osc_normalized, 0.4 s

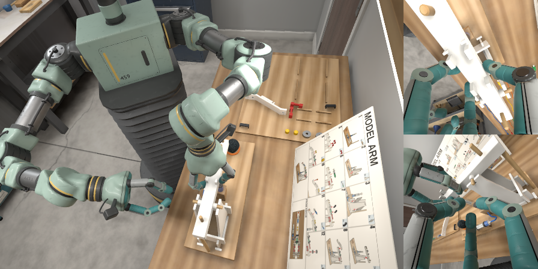R 593 9 236, 26 90 -34, 0 -35 -94, 20, tips 0 -18 146, 15 9 147, -16 9 147. L 584 130 225, 2 1 -100, 53 85 2, 35, tips 0 29 147, 20 -13 146, -20 -14 145. Base. Camera 861 103 799, -59 6 -81, 28 95 -13

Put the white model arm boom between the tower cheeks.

[0.000, 0.000, 0.000, 0.000, 0.000, 0.000, 0.73, 0.000, 0.000, 0.000, 0.000, 0.000, 0.000, 0.000, 0.000, 0.000, 0.005, -0.001, -0.008, 0.000, 0.000, 0.000, 0.49, 0.000, 0.048, 0.011, 0.023, -0.027, 0.009, -0.019, -0.032, 0.008, 0.000, 0.000, 0.000]
